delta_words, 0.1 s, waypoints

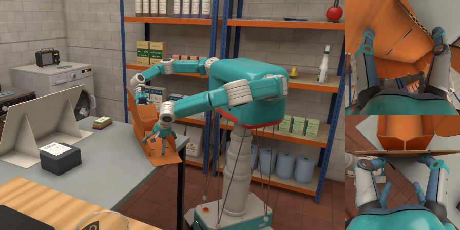R -151 543 1544, 23 71 -67, -82 51 25, 79, tips 0 -46 123, 47 0 124, 0 46 123, -46 0 123. L -52 564 1234, -19 82 54, -95 0 -32, 126, tips 0 76 121, 73 0 123, 0 -77 121, -71 0 124. Base. Camera 1424, 1 34 94, 100 -2 0

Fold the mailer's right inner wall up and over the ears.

R right 19 down 9 near 66 tipaway 0 open 1t500499501i499500500m500500500r499500500 L right 1 down 2 away 1 tipaway 0 close 1t500496501i499500500m500504502r501500500 B500500500
